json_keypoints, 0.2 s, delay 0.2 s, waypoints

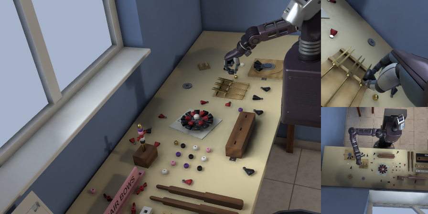R 412 -398 84, 1 0 -100, 100 1 1, 8, tips 13 24 105, 13 52 105, 5 37 60, -8 34 53, -18 33 48. Base. Camera -41 1184 1021, 39 -73 -55, -91 -39 -13
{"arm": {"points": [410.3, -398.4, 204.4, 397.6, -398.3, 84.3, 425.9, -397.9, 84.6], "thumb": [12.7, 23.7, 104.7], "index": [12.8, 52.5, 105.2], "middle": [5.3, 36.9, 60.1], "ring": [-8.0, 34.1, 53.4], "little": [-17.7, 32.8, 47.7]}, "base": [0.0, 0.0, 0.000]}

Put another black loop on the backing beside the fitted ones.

{"arm": {"points": [339.4, -476.9, 194.6, 329.8, -476.5, 74.5, 349.8, -476.6, 74.6], "thumb": [12.8, 27.7, 104.8], "index": [12.8, 49.6, 105.7], "middle": [5.2, 36.8, 59.9], "ring": [-8.0, 34.2, 53.3], "little": [-17.6, 32.8, 47.6]}, "base": [-0.1, -0.5, -0.001]}
